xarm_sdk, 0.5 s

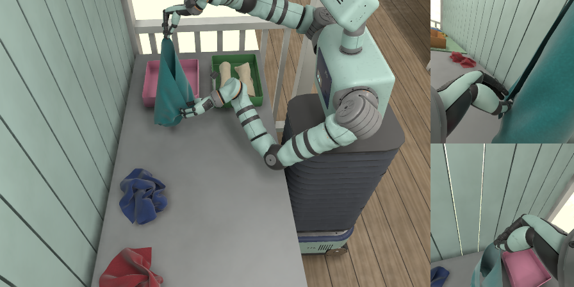R 628 -40 470, 39 37 -84, 76 -65 6, 0, tips 9 36 104, 16 36 103, 3 41 106. L 597 -2 186, 84 -36 -41, -39 -92 0, 13, tips 13 -26 104, 18 -52 105, 4 -52 105. Base. Camera 483 920 1067, 0 -65 -76, -100 2 -2
right.set_servo_cartesian([628.3, -39.7, 469.7, 175.6, -32.7, 51.6])
right.set_gripper_position(0)
right.move_thumb(8.9, 35.9, 104.5)
right.move_index(16.2, 36.1, 103.2)
right.move_middle(2.9, 40.6, 105.6)
left.set_servo_cartesian([597.2, -2.1, 186.3, -179.5, -65.9, -23.6])
left.set_gripper_position(136)
left.move_thumb(12.8, -26.4, 104.3)
left.move_index(18.0, -51.8, 105.0)
left.move_middle(3.6, -52.0, 105.0)
base.move(0.0, 0.0, 0.0)

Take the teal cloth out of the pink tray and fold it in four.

right.set_servo_cartesian([628.5, -39.9, 469.7, 175.6, -32.6, 51.6])
right.move_thumb(14.4, 48.3, 100.0)
right.move_index(16.6, 31.1, 101.5)
right.move_middle(4.0, 36.2, 103.6)
left.set_servo_cartesian([591.5, -3.1, 172.6, -179.4, -64.1, -26.7])
left.set_gripper_position(137)
left.move_thumb(12.9, -26.0, 104.4)
left.move_index(18.0, -52.3, 105.0)
left.move_middle(3.5, -51.9, 104.9)
base.move(0.1, -0.1, 0.0)
